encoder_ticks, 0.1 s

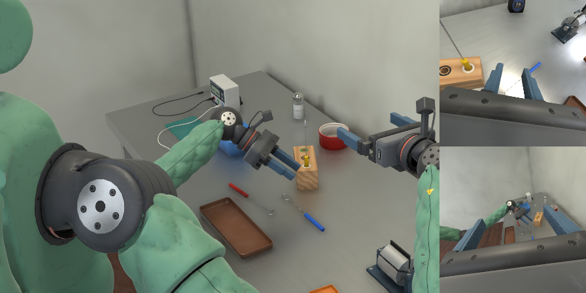R joints -31 54 48 127 -52 49 -47, 537 -510 420, 66 74 -7, 74 -67 -4, 110. L joints 36 -7 -27 75 59 -78 124, 840 -250 99, 1 -84 -55, -100 -1 0, 36. Torso joints 790. Camera -671 -771 1090, 79 37 -49, 39 -92 -8
1698,2657,2593,3497,1451,2603,1512,110,2453,1970,1743,2903,2716,1165,3454,36,790

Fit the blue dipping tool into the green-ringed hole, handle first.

1698,2657,2593,3497,1451,2603,1512,110,2480,1964,1724,2861,2767,1103,3378,36,790
